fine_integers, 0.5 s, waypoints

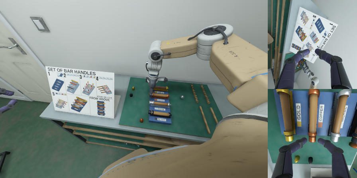R 423 -328 883, -2 -3 -100, -83 56 0, 30, tips 0 -24 146, 0 23 146. L 463 272 1130, 55 -51 -67, 77 0 64, 14, tips 0 16 146, 0 -15 147. Base. Head -26 49. Camera 89 -34 1411, 59 -29 -75, -44 -90 0
42349,-32756,88287,14503,-27478,332,3040,0,-2352,14553,0,2348,14641,46252,27228,112997,17809,14616,1411,1382,0,1559,14580,0,-1483,14673,0,0,0,-4517,8499

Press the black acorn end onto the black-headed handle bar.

45792,-27628,88917,9157,-32100,853,3384,0,-2496,14591,0,2406,14652,46239,27225,113005,17810,14610,1425,1370,0,1567,14580,0,-1457,14693,-2,-7,-1,-4508,8496
